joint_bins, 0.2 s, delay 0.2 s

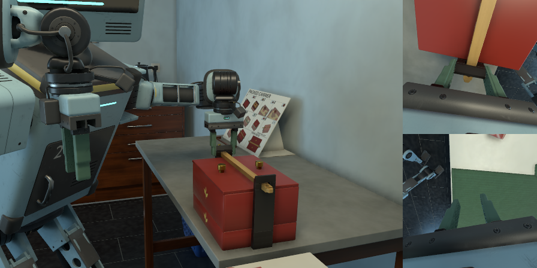R joints 6 124 36 116 122 -85 -20, 412 -337 291, 1 0 -100, 88 -48 1, 41. L joints 104 60 -66 124 92 -104 14, 417 276 170, 0 0 -100, -75 -66 0, 52. Torso joints 401. Base. Camera 836 -780 479, -41 88 -22, 91 43 1

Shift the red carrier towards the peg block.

128 128 128 128 128 128 128 94 127 134 129 132 129 129 126 101 128 128 128 128
